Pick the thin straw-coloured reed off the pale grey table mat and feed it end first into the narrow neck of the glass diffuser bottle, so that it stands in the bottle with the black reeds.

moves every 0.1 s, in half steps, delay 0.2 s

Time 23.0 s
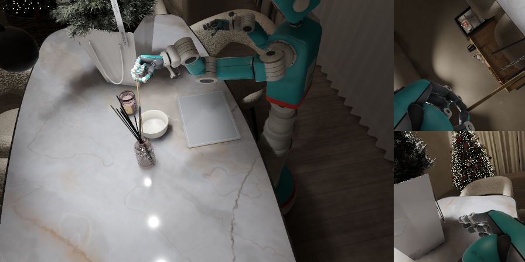C550 R506672533415532459457501590063t510492581i514569582m503570583r492570580l481569568e580699541 L453634409453528416588519456000t511475572i513466574m504471542r494474538l487475536e503664457

L500546500
L500538500
L500532498
L500524498
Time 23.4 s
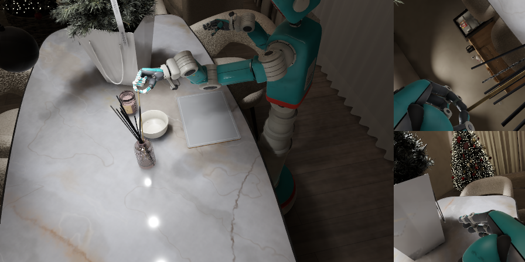C550 R506672533415532459457501590063t510492581i514569582m503570583r492570580l481569568e580699541 L452645409453528416588519456000t511475572i513466574m504471542r494474538l487475536e505673458

L502516500
L502508500
L504502500
hold
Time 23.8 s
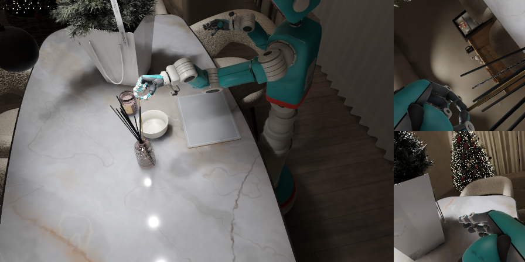C550 R506672533415532459457501590063t510492581i514569582m503570583r492570580l481569568e580699541 L451650409453528416588519456000t511475572i513466574m504471542r494474538l487475536e507677458

hold
Lt502492496i501508495
Lt501497499i501503499
Lt500501500i500499500
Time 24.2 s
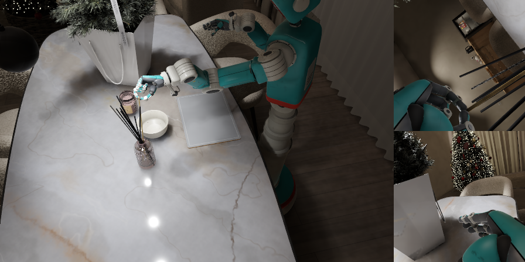C550 R506672533414532459457501590063t510492581i514569582m503570583r492570580l481569568e580699541 L451650409453528416588519456000t511475572i513466574m504471542r494474538l487475536e507677458

Lt500503500i500497500
Lt499506500i499494500
Lt499509500i498488499m500500503r500500501l500500501
Lt500506500m500500504r500499503l500499503
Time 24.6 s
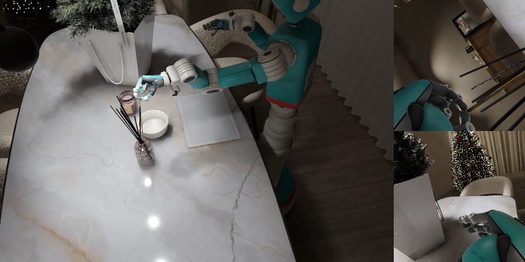C550 R506672533415532459457501590063t510492581i514569582m503570583r492570580l481569568e580699541 L451650409453528416588519456000t511478572i513463574m504471542r494474538l487475536e507677458

Lm500500504
Lm500500504r500500502l500500502
Lr500501502l500500501
Li500501500r500500501
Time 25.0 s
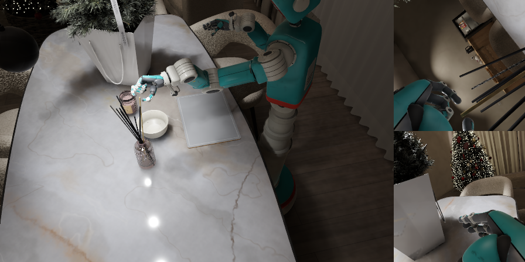C550 R506672533414532459457501590063t510492581i514569582m503570583r492570580l481569568e580699541 L451650409453528416588519456011t511484572i511454573m504472547r494473541l486475538e507677458

Lr500500501
Lr500500501
hold
L504494500
L508480503
L514462505e491476507
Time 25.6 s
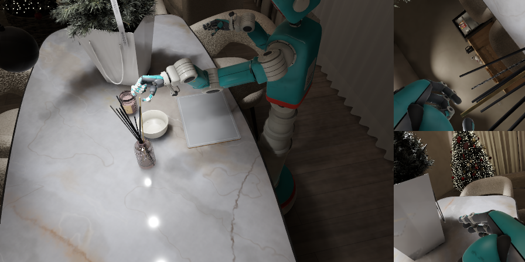C550 R506672533414532459457501590063t510492581i514569582m503570583r492570580l481569568e580699541 L451650409453528416588519456011t511484572i511454573m504472549r494474543l486475539e507677458

L531448511e491468513
L552440519e492468517
L570446527e496476522
L579458530
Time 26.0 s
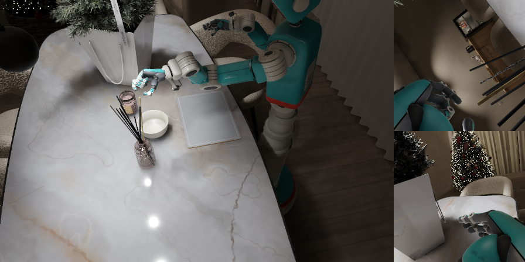C550 R506672533414532459457501590063t510492581i514569582m503570583r492570580l481569568e580699541 L454643410453528416588519456011t511484572i511454573m504472549r494474543l486475539e506673459

L576474528
L562484522
L537494514
hold
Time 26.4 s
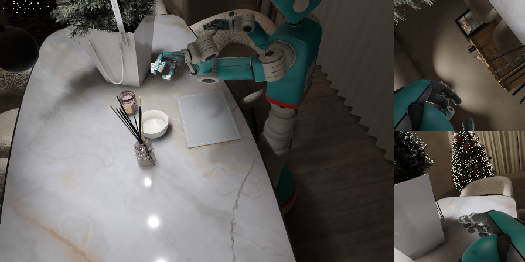C550 R506672533414532459457501590063t510492581i514569582m503570583r492570580l481569568e579699541 L469634416453528416588519456011t511484572i511454573m504472549r494474543l486475539e505668463

L504498500
hold
hold
hold
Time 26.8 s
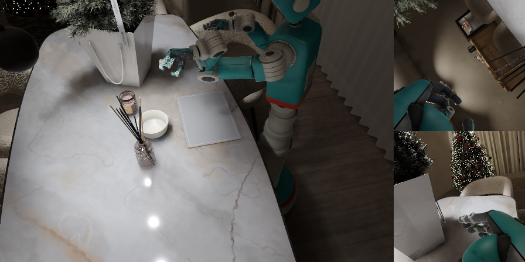C550 R506672533414532459457501590063t510492581i514569582m503570583r492570580l481569568e579699541 L473634418453528416588519456011t511484572i511454573m504472549r494474543l486475539e505668464

hold
hold
hold
hold
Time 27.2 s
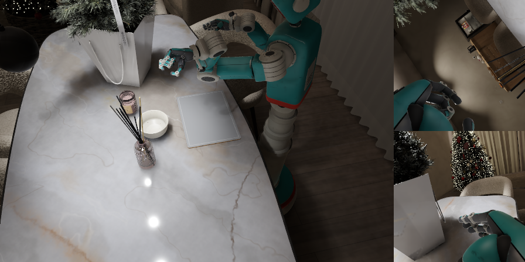C550 R506672533414532459457501590063t510492581i514569582m503570583r492570580l481569568e579699541 L473634418453528416588519456011t511484572i511454573m504472549r494474543l486475539e505668464

hold
hold
hold
hold
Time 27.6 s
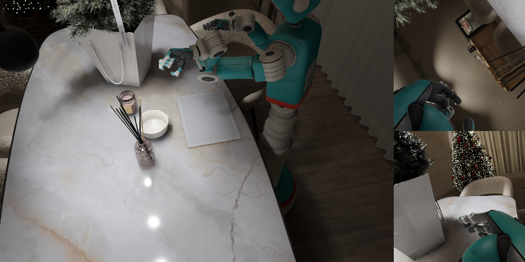C550 R506672533414532459457501590063t510492581i514569582m503570583r492570580l481569568e579699541 L473634418453528416588519456011t511484572i511454573m504472549r494474543l486475539e505668464

done
